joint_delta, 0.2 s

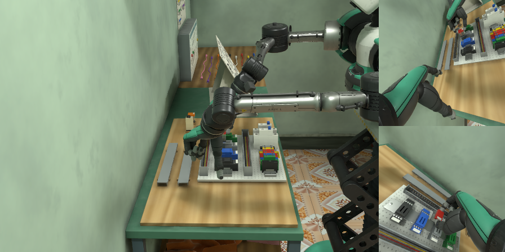R joints 97 13 -95 93 52 -80 85, 534 70 116, 0 0 -100, 100 0 0, 11, tips 16 28 124, 16 64 125, 7 45 63, -10 43 56, -22 41 51. L joints 105 68 -101 74 126 -65 -60, 562 378 151, 1 -1 -100, -54 84 -1, 96, tips 15 12 123, 24 -104 125, 6 -106 125, -10 -40 66, -21 -39 60. Torso joints 232. Base. Camera 501 1376 664, 9 -92 -38, -100 -8 -5

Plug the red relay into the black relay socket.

R497406504427500486515489t502520493i503480493m500500500r500500500l500500500 L502501500501499499502500t500500500i500499500m500500500r500500499l500500500 T499 B500500500
